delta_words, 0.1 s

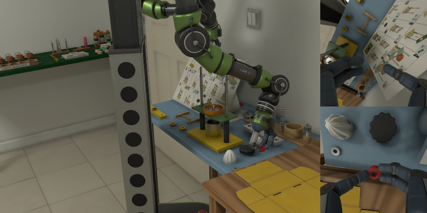R 318 680 1237, 0 100 0, 73 0 68, 17, tips 0 -17 129, 12 17 131, -12 17 131. L 201 451 1669, 0 100 0, 52 0 85, 36, tips 0 27 130, 12 -26 130, -12 -26 130. Base. Camera 732, -2 37 93, 100 7 0

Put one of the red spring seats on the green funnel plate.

R left 5 up 6 away 1 ccw 3 close 15t500504498i500496499m500497499 L right 0 tipaway 0t500501499i500500500m500501500 B500500500
